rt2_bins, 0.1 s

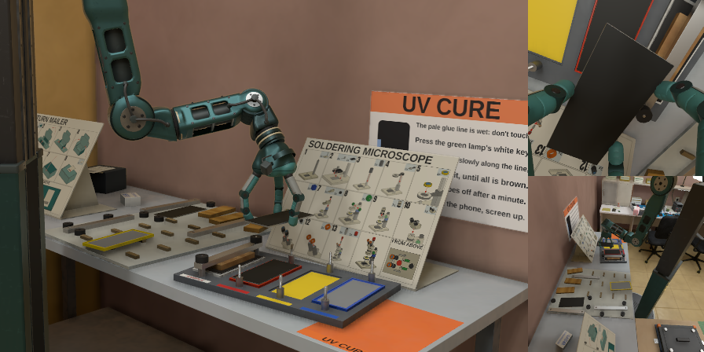R 441 4 126, 0 1 -100, -65 76 1, 90, tips 0 -56 152, 45 26 152, -45 26 153. Base. Camera 237 -1385 467, 13 98 -18, 99 -13 2

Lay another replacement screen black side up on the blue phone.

0 139 108 129 129 128 131 125 128 128 128 128 128 128 128 128 127 128 128 128
